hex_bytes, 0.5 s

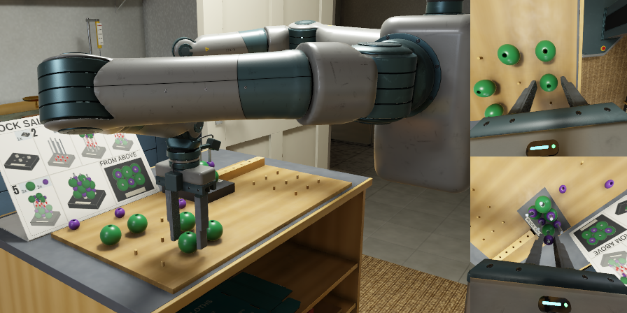R -141 341 1371, 0 100 0, -99 0 -11, 26. L -110 457 962, 0 100 0, 81 -1 -58, 64. Base. Camera 502, -1 27 96, 100 2 0

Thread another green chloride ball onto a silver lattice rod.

8057F9A30800800800D3F80B7FC7FF80D80F801A9F800800800
